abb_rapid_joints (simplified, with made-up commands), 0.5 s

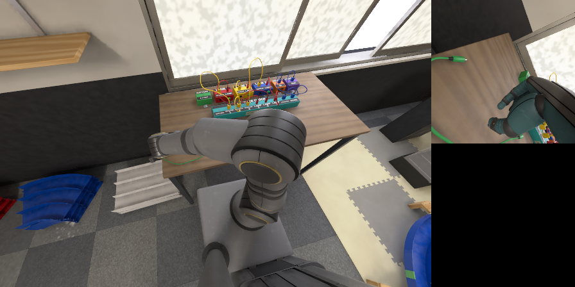R joints -55 5 -3 125 -54 51 81, 360 207 87, 1 -31 -95, 100 2 0, 10, tips 13 24 104, 13 55 105, 5 37 62. Torso joints 468. Base. Camera 7 145 625, 52 -11 -85, -21 -98 0
MoveAbsJ [-55.2,5.3,-2.9,125.3,-53.7,50.6,81.0], v10, fine, tool0;
g_MoveTo 9.5;
Set_thumb [13.2,23.7,104.1];
Set_index [12.9,55.0,105.2];
Set_middle [5.2,36.7,62.2];
Set_torso [467.7];
Set_base [0.0,0.0,0.0];

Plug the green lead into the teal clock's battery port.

MoveAbsJ [-50.6,-1.8,-6.2,133.2,-56.8,28.1,62.8], v80, fine, tool0;
g_MoveTo 15.3;
Set_thumb [13.2,19.7,104.1];
Set_index [12.9,59.0,105.2];
Set_middle [5.1,36.6,62.2];
Set_base [0.0,0.1,0.0];
